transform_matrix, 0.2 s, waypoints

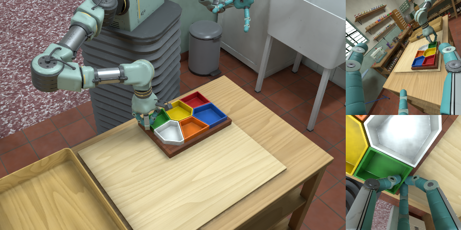R 314 -383 52, 2 5 -100, -43 -90 -5, 8, tips 0 -14 146, 8 6 146, -9 6 145. L 439 92 296, 11 -99 -7, -99 -10 -11, 142, tips 0 82 147, 71 -41 147, -71 -41 147. Base. Camera 858 -1210 1038, -34 64 -69, 88 47 0
right matrix: 0.902 -0.432 0.020 0.314 -0.432 -0.900 0.050 -0.383 -0.003 -0.054 -0.999 0.052; gripper: 0.008; thumb: 0.000 -0.014 0.146; index: 0.008 0.006 0.146; middle: -0.009 0.006 0.145
left matrix: -0.107 -0.988 0.109 0.439 -0.083 -0.100 -0.991 0.092 0.991 -0.115 -0.071 0.296; gripper: 0.142; thumb: 0.000 0.082 0.147; index: 0.071 -0.041 0.147; middle: -0.071 -0.041 0.147
base: 0.000 0.000 0.000

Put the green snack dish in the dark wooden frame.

right matrix: 0.902 -0.432 0.021 0.314 -0.432 -0.900 0.050 -0.383 -0.003 -0.054 -0.999 0.054; gripper: 0.019; thumb: 0.000 -0.018 0.146; index: 0.015 0.009 0.146; middle: -0.015 0.009 0.146
